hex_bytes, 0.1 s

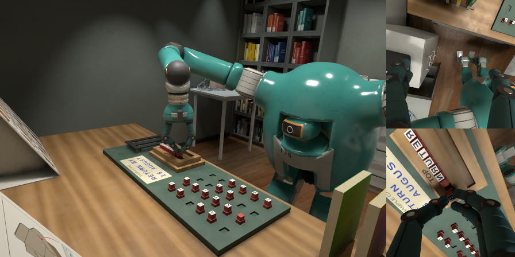R -31 293 758, 5 100 5, 99 -5 16, 4, tips 0 -11 145, 12 13 147, -12 7 145. L 472 54 484, -1 100 1, -77 -1 64, 126, tips 0 75 145, 12 -74 147, -12 -74 147. Base. Camera 376, 1 29 96, 100 -4 0

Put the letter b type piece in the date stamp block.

8177E881D7E37EE836FFF800800800800800800800800800800800800800800800000800800800800800800800800800800800800
